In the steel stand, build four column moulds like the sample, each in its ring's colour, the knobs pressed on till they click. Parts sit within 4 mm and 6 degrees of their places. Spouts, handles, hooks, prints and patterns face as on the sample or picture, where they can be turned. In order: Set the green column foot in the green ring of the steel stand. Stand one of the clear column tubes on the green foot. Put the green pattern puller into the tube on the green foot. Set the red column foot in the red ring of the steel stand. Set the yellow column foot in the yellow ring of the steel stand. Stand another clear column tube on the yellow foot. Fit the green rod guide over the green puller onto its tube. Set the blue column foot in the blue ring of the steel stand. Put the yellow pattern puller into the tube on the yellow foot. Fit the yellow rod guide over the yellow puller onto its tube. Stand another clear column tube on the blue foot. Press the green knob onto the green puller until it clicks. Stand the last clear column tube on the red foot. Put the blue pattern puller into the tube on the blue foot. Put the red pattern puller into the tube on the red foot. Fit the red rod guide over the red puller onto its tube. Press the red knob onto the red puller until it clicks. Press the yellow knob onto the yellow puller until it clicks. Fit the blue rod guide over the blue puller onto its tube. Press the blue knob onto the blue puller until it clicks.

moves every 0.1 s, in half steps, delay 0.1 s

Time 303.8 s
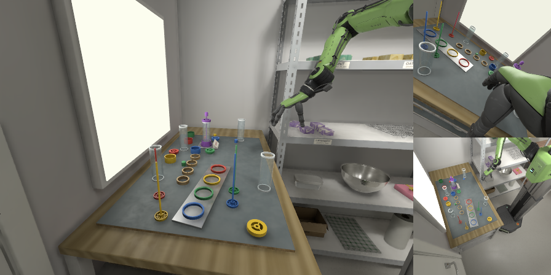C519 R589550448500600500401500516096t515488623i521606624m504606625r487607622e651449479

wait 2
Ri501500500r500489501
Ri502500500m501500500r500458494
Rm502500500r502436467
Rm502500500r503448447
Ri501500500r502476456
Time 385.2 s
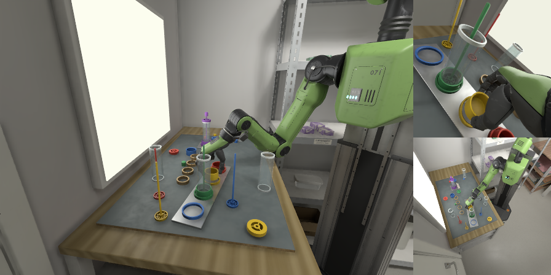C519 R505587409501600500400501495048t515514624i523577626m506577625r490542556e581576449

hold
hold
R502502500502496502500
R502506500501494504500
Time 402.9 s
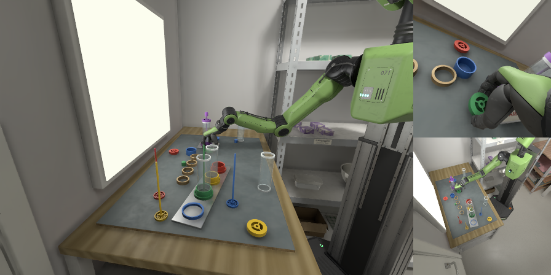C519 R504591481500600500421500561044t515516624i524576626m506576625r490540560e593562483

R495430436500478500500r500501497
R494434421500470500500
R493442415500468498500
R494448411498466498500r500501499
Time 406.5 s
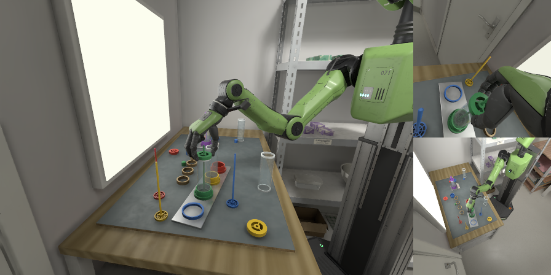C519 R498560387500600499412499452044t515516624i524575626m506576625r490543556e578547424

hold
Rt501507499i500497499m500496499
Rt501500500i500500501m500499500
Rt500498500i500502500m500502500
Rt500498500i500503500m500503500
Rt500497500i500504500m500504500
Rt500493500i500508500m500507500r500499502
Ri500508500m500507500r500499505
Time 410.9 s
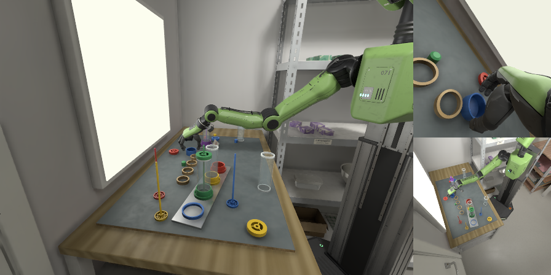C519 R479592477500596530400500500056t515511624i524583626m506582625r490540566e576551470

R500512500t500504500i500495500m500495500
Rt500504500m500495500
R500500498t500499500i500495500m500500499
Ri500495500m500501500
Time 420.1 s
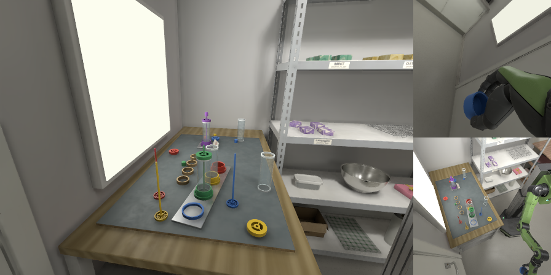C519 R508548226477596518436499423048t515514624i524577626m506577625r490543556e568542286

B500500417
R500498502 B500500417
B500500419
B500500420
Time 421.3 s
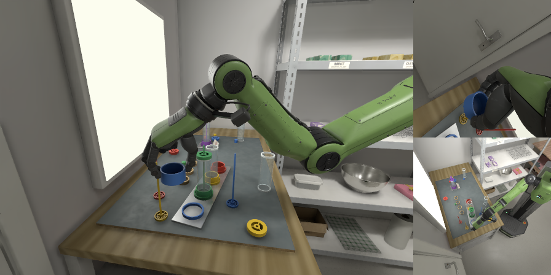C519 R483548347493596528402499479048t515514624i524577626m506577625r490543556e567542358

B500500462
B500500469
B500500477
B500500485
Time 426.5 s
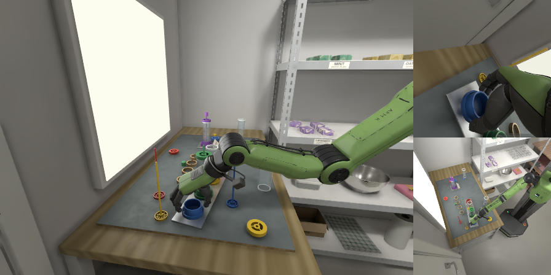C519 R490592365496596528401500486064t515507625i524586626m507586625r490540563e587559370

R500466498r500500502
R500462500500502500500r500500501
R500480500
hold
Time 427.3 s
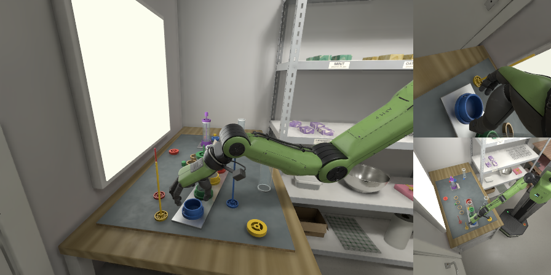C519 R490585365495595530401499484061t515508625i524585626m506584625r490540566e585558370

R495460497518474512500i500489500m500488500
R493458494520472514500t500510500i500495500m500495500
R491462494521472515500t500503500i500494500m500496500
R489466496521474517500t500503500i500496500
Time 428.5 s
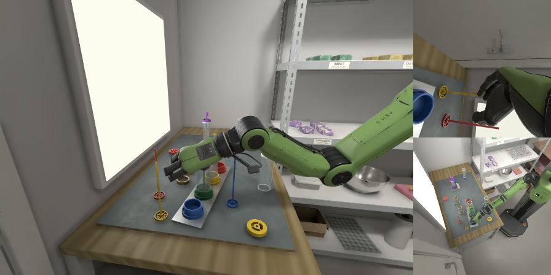C519 R482562363440558554428490431033t515523625i524571625m506571625r490540566e591563372

R486476497527482520500
R486476497526484522500
R484476497526484522500
R482474496526486524500
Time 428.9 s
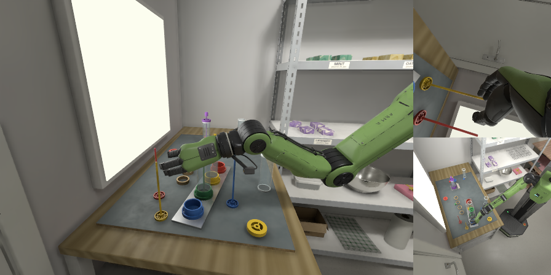C519 R478556363425536555439495421033t515523625i524571625m506571625r490540566e593564373

R478470496525486526500
R473464494525488528500
R469476494521490525500
R467502493518492524500
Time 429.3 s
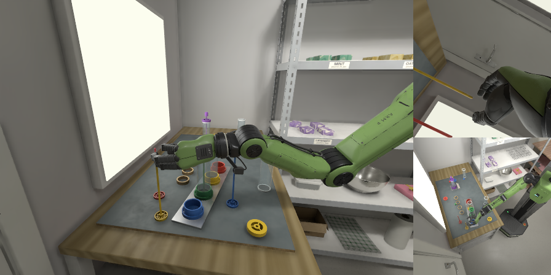C519 R471548362416510553447499415033t515523625i524571625m506571625r490540566e592563372

R475516495513494517500
R488510498
hold
hold
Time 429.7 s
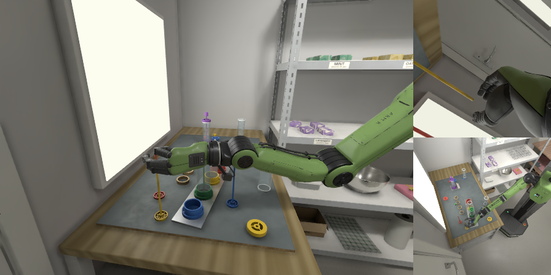C519 R468550361414501551449500414033t515523625i524571625m506571625r490540566e591563371

hold
hold
R502510498500498502500t500506500i500497501m500496500
R503518496m500495500
R502528498t500506500i500496500m500495500
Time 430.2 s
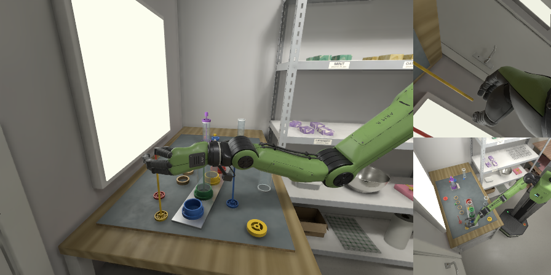C519 R468552361414500550450499414029t515525625i524570626m506569625r490540566e592564371

R502534500t500506500i500494500m500495500
R500532500500498500500t500505500i500494500m500495500
R500526500t500505500i500494500m500495500
Rt500505500i500494500m500495500
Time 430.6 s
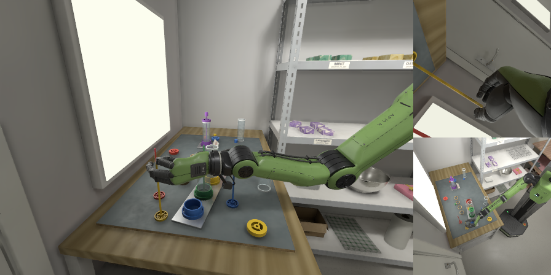C519 R468558361413500550450499413016t515532625i524563626m506562625r490540566e593565371

R500504498t500505500i500494500m500495500
Rt500506500i500494500m500495500
R500500500t500506500i500493500m500495500
Rt500506500i500493500m500495500
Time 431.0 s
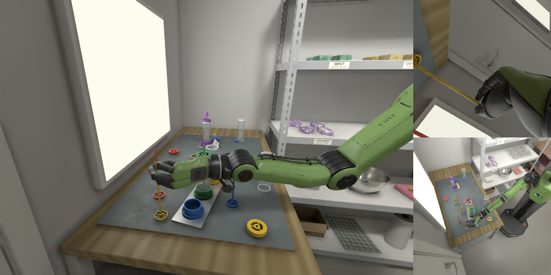C519 R468559361413500549451499413004t515538625i524557626m507557626r490540566e593565371

Rt500504498i499497499m500498499
Rt501508497i499497498m499497498r500500497
Ri499497498
Ri500499498r500500497
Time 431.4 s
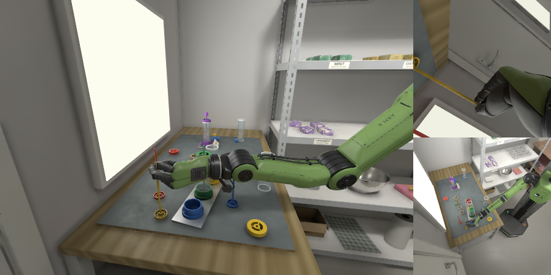C519 R468559361413500549451499413002t515537625i523553626m506555625r490540565e593565371

Rm500498499r500500497
hold
hold
R500468500502500502500r500501498
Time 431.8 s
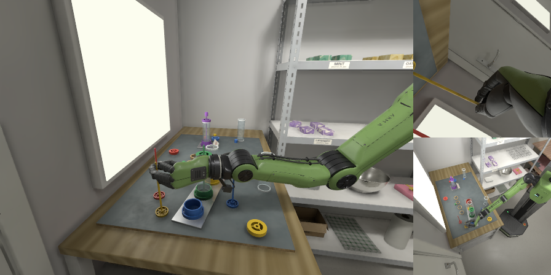C519 R468559361413500549451499413002t515538625i524555625m506556626r490540561e593565371

R500440500502502502500
R500452500
hold
hold
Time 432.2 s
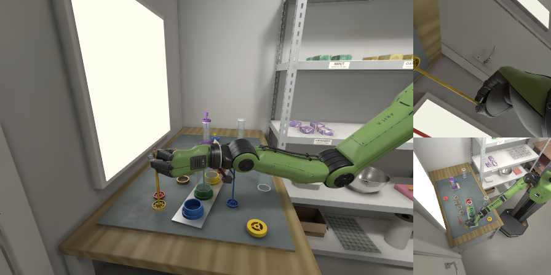C519 R468551361414499550450499414002t515539625i524555626m506556626r490541560e592564371

hold
R500496500
R500486498e500486500
R500472498i499496499r500501499e500470500
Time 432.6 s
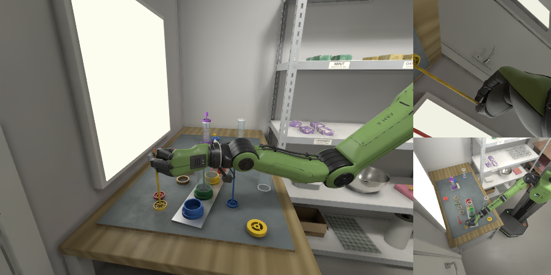C519 R468550361414499550450499414002t515539625i524555626m506556626r490541560e592562371

R500458500e500460500
R502450500e498458502
R500450500e498458502
R500454500e498458500
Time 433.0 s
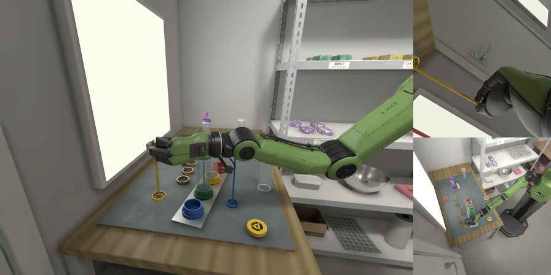C519 R468540361414499550450499414002t515539625i524555626m506556626r490542559e592553371

R500458500e500458500
R500458500e500458500
R500460500e500460500
R500462500e500460500
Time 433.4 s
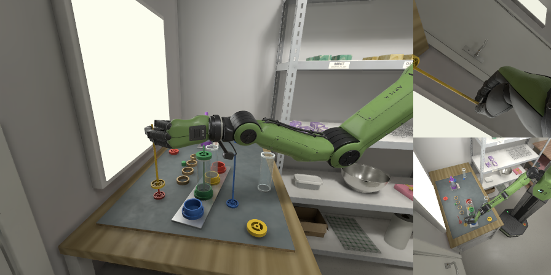C519 R468531361414499550450499414002t515539625i524555626m506556626r490542559e592544371

R500460500e500460500
R500460500e500460500
R500466500e502462500
R500478500e504468499
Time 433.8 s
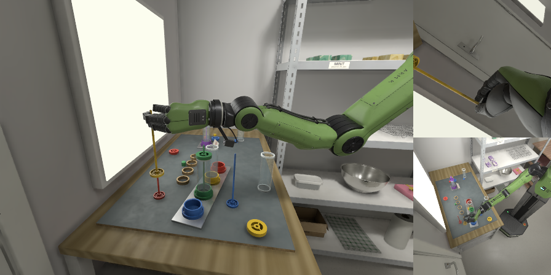C519 R468522361414499550450499414002t515539625i524555626m506556626r490542559e592535371

hold
hold
hold
R500498498
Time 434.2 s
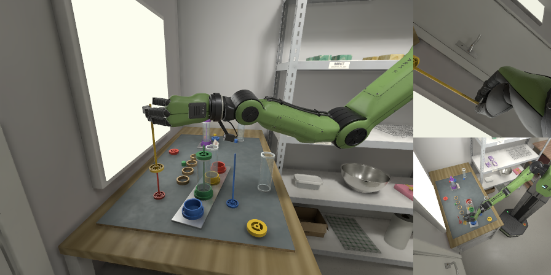C519 R468521361414499550450499414002t515539625i524555626m506556626r490542559e592533371

hold
R512496513500500502500
R535490546499500506500
R556484575498498510500
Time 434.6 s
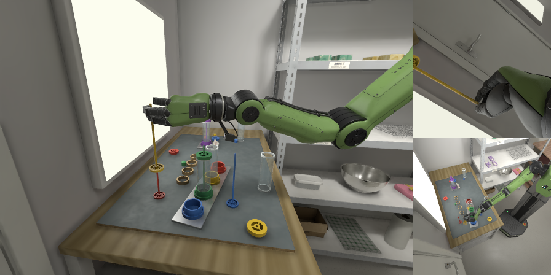C519 R470520363414498550450499414002t515539625i524555626m506556626r490542559e595534376

R566480585498494512500
R568478585498490512500
R564480585498482510500
R558480577501474506500
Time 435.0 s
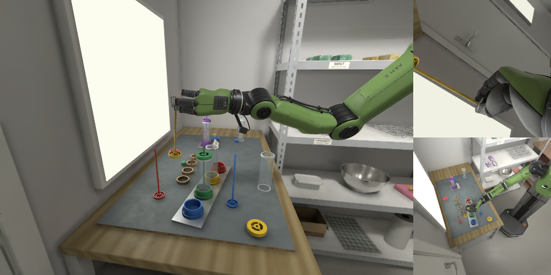C519 R485516381411492545456493411002t515539625i524555626m506556626r490542559e610530404

R548484565502468500500
R538488555503464496500
R532490545504464493500
R528492541504466491500
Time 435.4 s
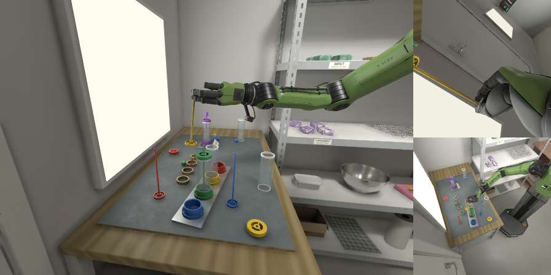C519 R495513394403492521479495402002t515539625i524555626m506556626r490542559e618509428

R526494540504466491500
R528496543504466493500
R533500548503468495500
R535514548503474496500
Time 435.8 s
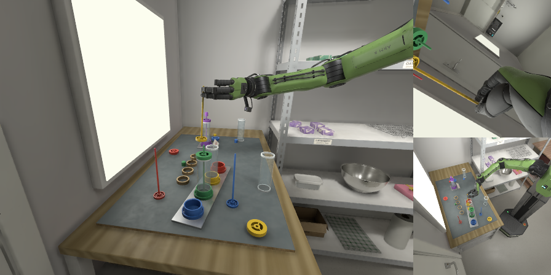C519 R501512402400498495505498400002t515539625i524555626m506556626r490542559e618494435

R531536539
R521546525500498498500
R510528510
hold
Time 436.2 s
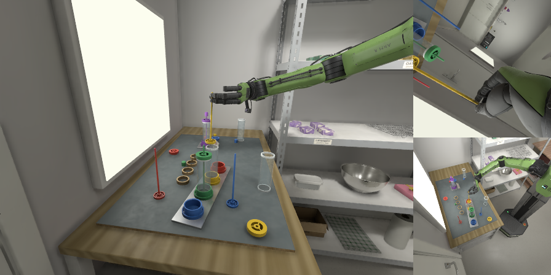C519 R507520410401501487513499401002t515539625i524555626m506556626r490542559e620495435

hold
hold
hold
R498500498496500499500
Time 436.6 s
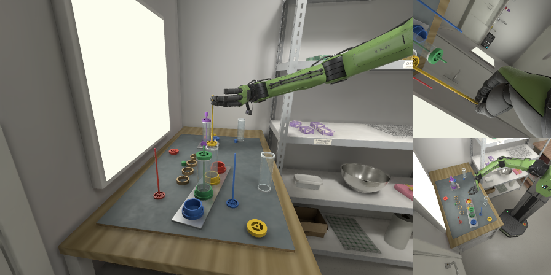C519 R507520410401501487513499401002t515539625i524555626m506556626r490542559e620495435

R499500496495502497500
R498502498
R500504498
R500510498500502500500
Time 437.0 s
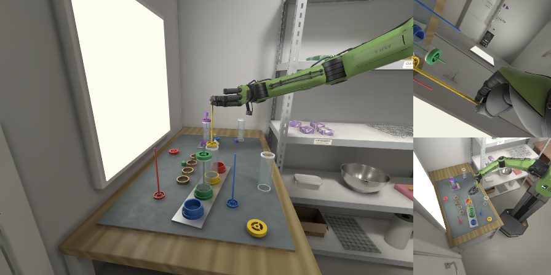C519 R507520409401502488512496401002t515539625i524555626m506556626r490542559e620496435

R500520498500506500500
R500538498500510500500
R501554496500516500500
R499574494500524500500
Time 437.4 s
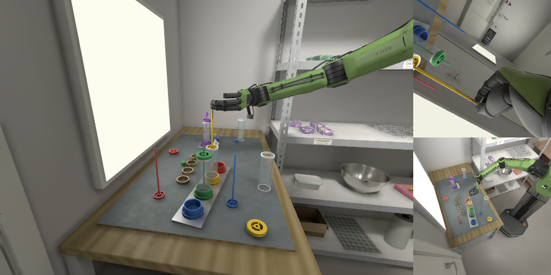C519 R507527409400502494506496400002t515539625i524555626m506556626r490542559e622502433

R499588494500528500500
R499590494500528500500
R499584494500526500500
R499570494500520498500
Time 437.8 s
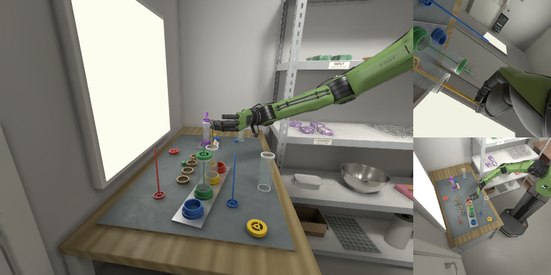C519 R507545409401501514486496401002t515539625i524555626m506556626r490542559e625519424

R499554496500514498500
R498534498500508500500
R500518500500504500500
R500508500500502498500
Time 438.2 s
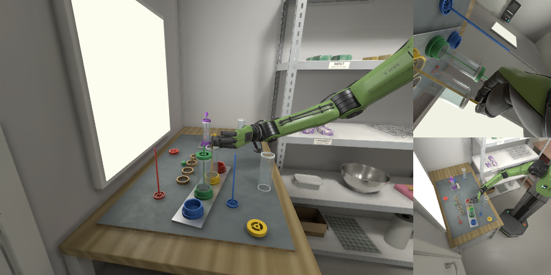C519 R507556408403501524476496403002t515539625i524555626m506556626r490542559e626525418

hold
hold
hold
Rt501503499i499498499m500498499
Rt501500500i500499500m500499500
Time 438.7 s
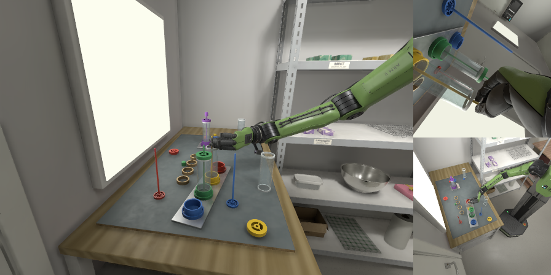C519 R507556408403502525475496403002t515539625i524555626m506556626r490542559e626525418

Rt500498500i500502500m500502500
Rt500498500i500503500m500503500
Rt500497500i500505500m500505500
Rt500493500i500508500m500508500r500499502
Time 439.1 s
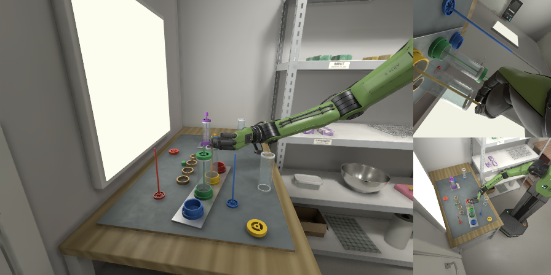C519 R507556408403502524475496403006t515536625i524557626m506558626r490542559e626525418

Rt500485500i500514500m500515500r500499504
Rt500479500i500520500m500520500r500499505
Rt500479500i500521500m500520500r500499504
Rt500486499r500499503
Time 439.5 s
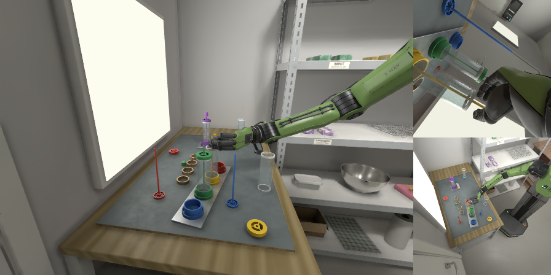C519 R507556408403502524475496403041t515519625i524575626m506576626r490541563e626525418

Rm500506499
hold
Rr500500501
hold
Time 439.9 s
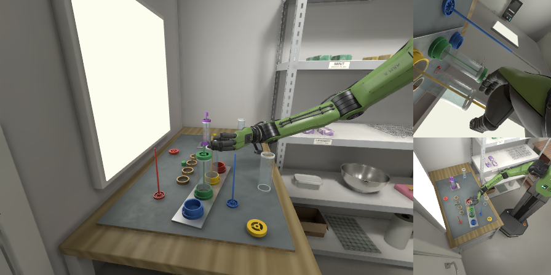C519 R507556408403502524475496403061t515509624i524585626m506585625r490540565e626525418

R500482500500496500500
R500450502500488500500
R506426493499480496500
R515422475500474488500
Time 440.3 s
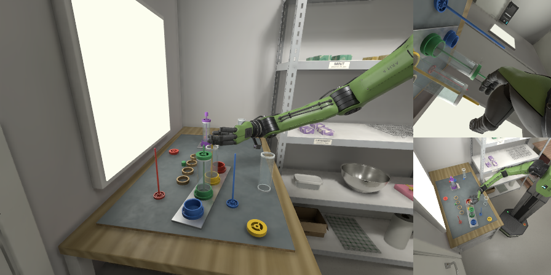C519 R507547408401504516484496401061t515509624i524585626m506585625r490540566e626517424

R525446450501478484500
R534486425504488482500
R535514419504502482500
R530522433503514484500
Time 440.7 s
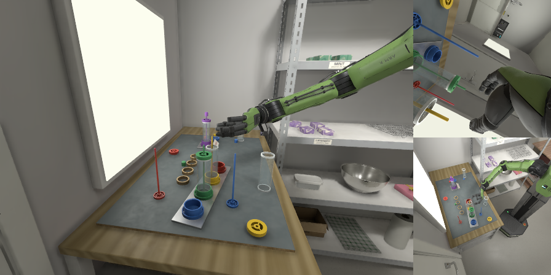C519 R514543393402516508492499400061t515509624i524585626m506585625r490540566e629508431

R523522448499522484500
R519522455491528484500
R519522457485528485500
R519524457480526486500
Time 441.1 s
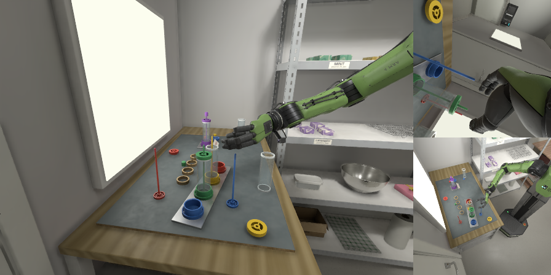C519 R518548383408529525472496404061t515509624i524585626m506585625r490540566e633519426

R519526457476524487500
R519524457476522487500
R519524459477520485500
R518526461475520483500
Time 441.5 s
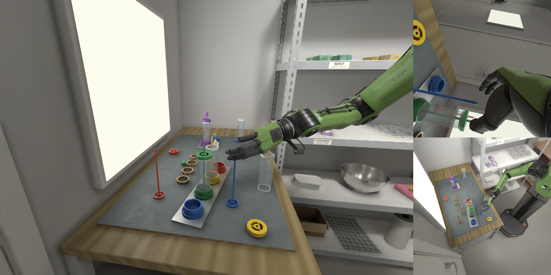C519 R523554374417544534455484412061t515509624i524585626m506585625r490540566e638532413

R516526460475520483500
R516526462477520481500
R514526464480520480500
R513528466480520478500
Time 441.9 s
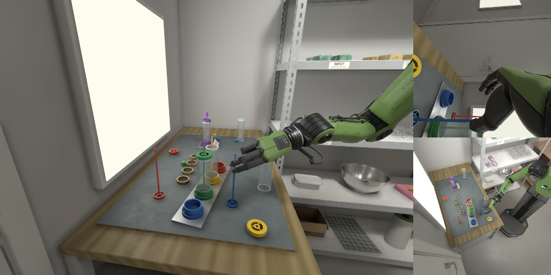C519 R526561366430562537439477424061t515509624i524585626m506585625r490540566e639542399

R513526466481518476500
R513528468482518476500
R512528470485518474500
R510530471488518471500
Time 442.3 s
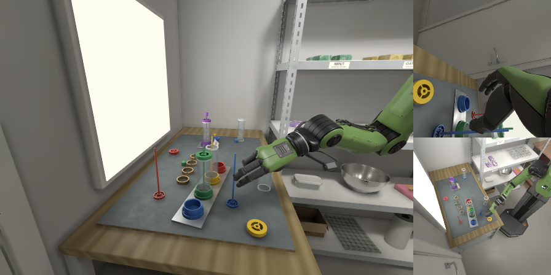C519 R530567359449578536425480437061t515509624i524585626m506585625r490540566e637547387

R510530471488518471500
R508532471488516471500
R508540471488516471500
R510552471486516471500
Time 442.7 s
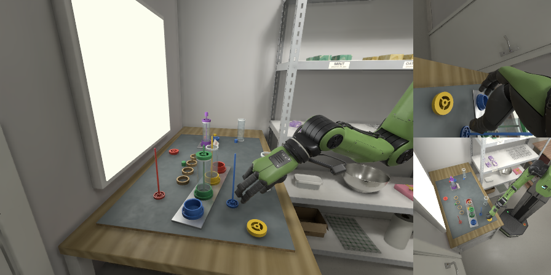C519 R532576353472590533415493449061t515509624i524585626m506585625r490540566e632550376

R509564475486516477500
R506574481487512485500
R504560489491508492500
R503528496
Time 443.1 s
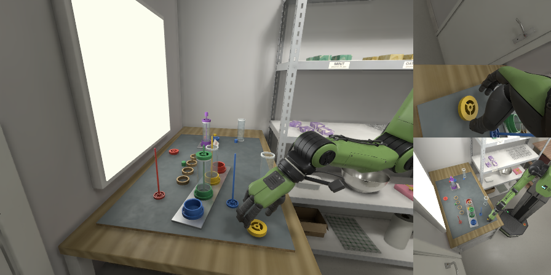C519 R535590349487596527410500457061t515509624i524585626m506585625r490540566e631550370

hold
R500500498500500500500
hold
R500504500t500506500i500496499m500495500
R502512502
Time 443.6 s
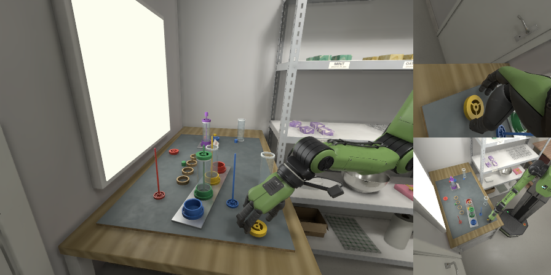C519 R535591348488596526409500458061t515509624i524585626m506585625r490540566e631551370

R502520502i500495500m500495500
R500522502500498500500t500504500i500495500m500495500
R500516500t500504500i500495500m500495500
Ri500495500m500496500
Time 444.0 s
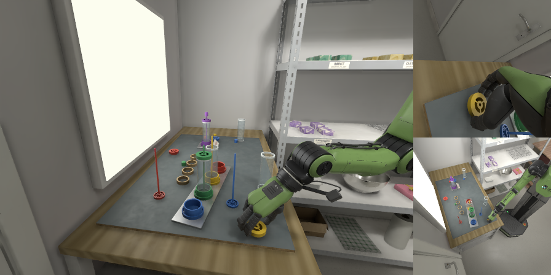C519 R535595349487596527410500457048t515515624i524578625m506579625r490540566e631551370

Rt500499500i500495500m500501500
Rt500504500i500499500m500499500
R500502500t501510499i499498500m500497499r500500498
Rt501515498i499497500m500494499r500500497
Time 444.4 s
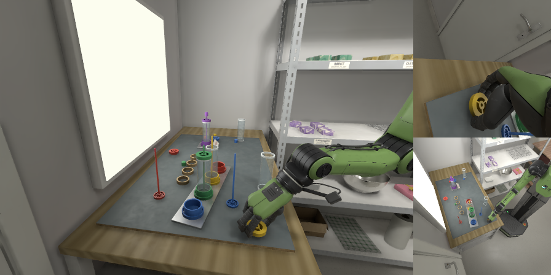C519 R535595349487596526410500457047t515515624i524576625m506578625r490540566e631551370

Ri499495499
Rt501513498i499493499m500492499r500500497
Rr500500497
R500482500
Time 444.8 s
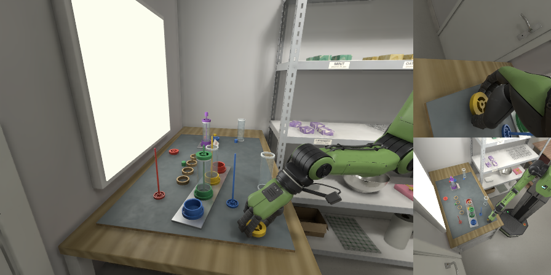C519 R535595349487596526410500457045t515517624i523576625m506577625r490540562e631551370

R500448500500502500500r500500497
R497416504500506500500
R494398507498510500500i500493499r500501497
R491390514498514502500
